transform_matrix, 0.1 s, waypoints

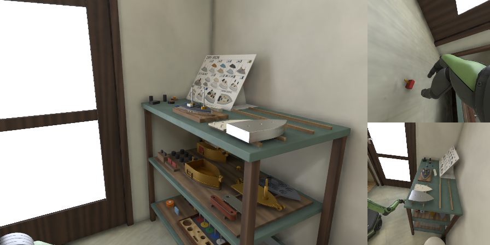R 361 -608 85, -11 -51 -85, 97 -26 3, 23, tips 15 20 125, 15 73 125, 7 44 74, -10 40 66. Base. Camera -504 -196 1050, 75 -61 -26, -63 -78 -1
matrix: 0.232 0.966 -0.112 0.361 0.822 -0.257 -0.509 -0.608 -0.520 0.026 -0.853 0.085; gripper: 0.023; thumb: 0.015 0.020 0.125; index: 0.015 0.073 0.125; middle: 0.007 0.044 0.074; ring: -0.010 0.040 0.066
base: 0.000 0.000 0.000

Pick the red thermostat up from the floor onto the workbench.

matrix: 0.237 0.965 -0.114 0.361 0.823 -0.262 -0.504 -0.608 -0.516 0.025 -0.856 0.081; middle: 0.007 0.044 0.073
